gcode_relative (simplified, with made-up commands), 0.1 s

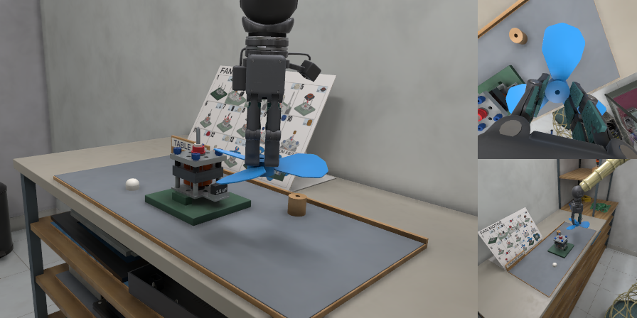R 635 -338 167, 0 0 -100, -88 -48 0, 40. Camera 52 -647 326, 83 50 -26, 52 -85 3

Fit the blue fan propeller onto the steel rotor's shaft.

G91 G1 X8.0 Y17.5 Z14.2 A-0.1 B0.1 C6.9 S34.4
